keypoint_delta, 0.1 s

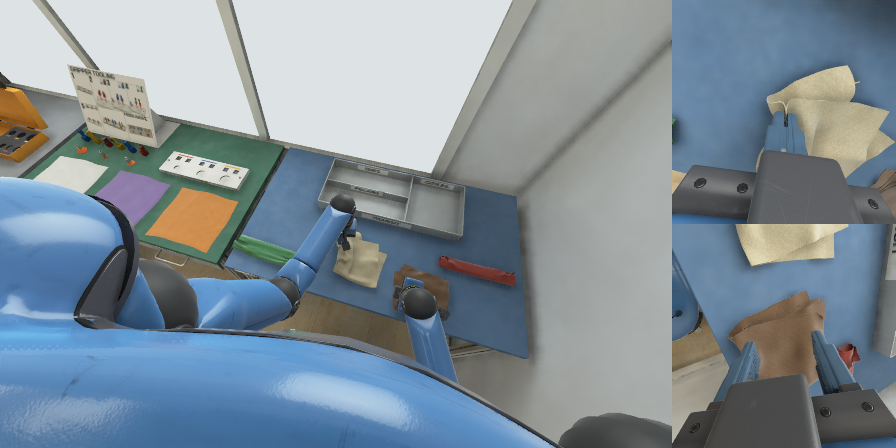R 218 799 230, 12 91 41, 26 -42 87, 60. L 21 843 431, 0 100 0, 100 0 -6, 2. Base. Camera 898, 0 86 51, 100 0 0

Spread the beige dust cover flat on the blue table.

R500500500 L499510500496501501505501500 B500500500
